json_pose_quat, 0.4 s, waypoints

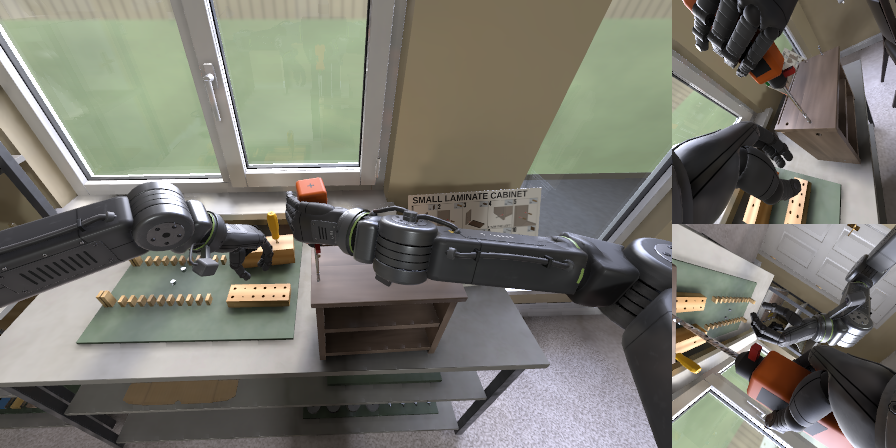R 525 31 1184, 96 16 -21, -18 98 -6, 24, tips 9 12 106, 17 54 106, 3 44 100, -10 44 97, -26 66 93. L 491 136 1077, 0 0 -100, -71 71 0, 22, tips 12 -22 105, 20 -57 105, 5 -57 105, -8 -34 55, -18 -33 50. Base. Head -2 40. Camera 136 -2 1480, 77 -3 -64, -3 -100 0
{"right": {"position": [0.525, 0.031, 1.184], "rotation": [0.626, -0.086, 0.775, 0.034], "gripper": 0.024, "thumb": [0.009, 0.012, 0.106], "index": [0.017, 0.054, 0.106], "middle": [0.003, 0.044, 0.100], "ring": [-0.010, 0.044, 0.097], "little": [-0.026, 0.066, 0.093]}, "left": {"position": [0.491, 0.136, 1.077], "rotation": [0.001, -0.384, 0.923, -0.001], "gripper": 0.022, "thumb": [0.012, -0.022, 0.105], "index": [0.020, -0.057, 0.105], "middle": [0.005, -0.057, 0.105], "ring": [-0.008, -0.034, 0.055], "little": [-0.018, -0.033, 0.050]}, "base": [0.000, 0.000, 0.000], "head": [-0.034, 0.697]}

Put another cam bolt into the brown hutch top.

{"right": {"position": [0.527, 0.030, 1.176], "rotation": [0.625, -0.084, 0.775, 0.032], "gripper": 0.009, "thumb": [0.009, 0.031, 0.104], "index": [0.017, 0.038, 0.101], "middle": [0.004, 0.034, 0.094], "ring": [-0.009, 0.035, 0.093]}, "left": {"position": [0.492, 0.136, 1.077], "rotation": [0.003, -0.385, 0.923, -0.001], "middle": [0.005, -0.056, 0.105], "little": [-0.017, -0.033, 0.050]}, "head": [-0.037, 0.697]}
